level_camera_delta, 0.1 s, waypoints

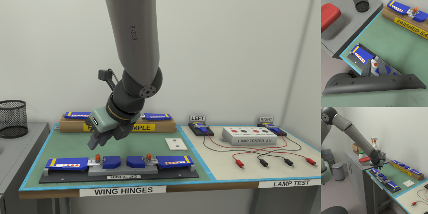R -129 277 548, -46 82 35, 61 1 79, 19. Base. Camera 356, 3 30 95, 100 -9 0

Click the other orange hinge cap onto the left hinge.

R492431472500500500500 B500500500
